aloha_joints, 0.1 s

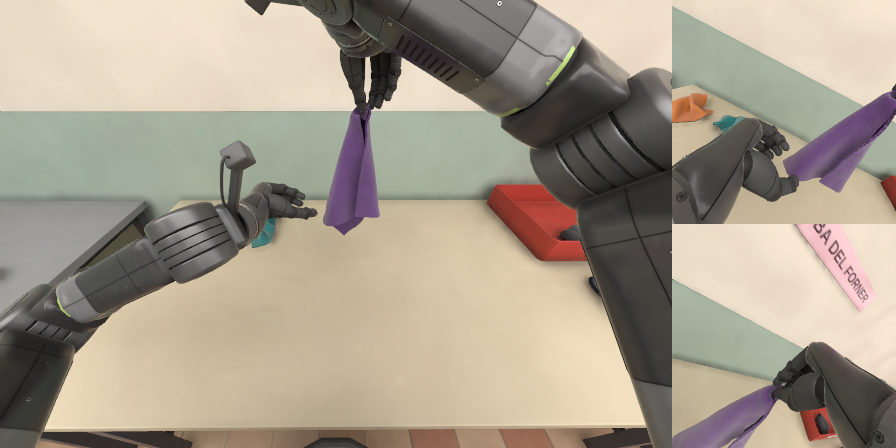R joints 120 10 -73 78 48 -110 73, 570 -48 455, 35 -14 -93, 86 -35 38, 0, tips 13 39 125, 23 51 126, 2 50 126, -13 47 122, -28 49 109. L joints 71 39 -51 135 29 -86 128, 490 63 288, 48 -74 -48, -84 -54 -2, 38, tips 15 -20 125, 21 -73 125, 4 -73 126, -12 -74 122, -27 -76 109. Torso joints 241. Base. Head 0 34. Camera 126 1 540, 77 0 -64, 0 -100 0
[1.231, 0.689, -0.893, 2.349, 0.510, -1.509, 2.228, 0.40, 0.015, -0.020, 0.125, 0.021, -0.073, 0.125, 0.004, -0.073, 0.126, -0.012, -0.074, 0.122, -0.027, -0.076, 0.109, 2.103, 0.169, -1.266, 1.365, 0.835, -1.922, 1.267, 0.00, 0.013, 0.039, 0.125, 0.023, 0.051, 0.126, 0.002, 0.050, 0.126, -0.013, 0.047, 0.122, -0.028, 0.049, 0.109, 0.241, 0.000, 0.000, 0.000, -0.001, 0.601]

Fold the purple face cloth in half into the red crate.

[1.249, 0.630, -0.922, 2.356, 0.456, -1.601, 2.281, 0.40, 0.015, -0.020, 0.125, 0.021, -0.073, 0.126, 0.004, -0.073, 0.126, -0.012, -0.074, 0.122, -0.027, -0.077, 0.109, 2.142, 0.113, -1.330, 1.282, 0.860, -1.932, 1.316, 0.00, 0.020, 0.075, 0.107, 0.018, 0.029, 0.115, 0.005, 0.040, 0.120, -0.013, 0.047, 0.122, -0.027, 0.049, 0.109, 0.241, 0.000, 0.000, 0.000, -0.002, 0.601]
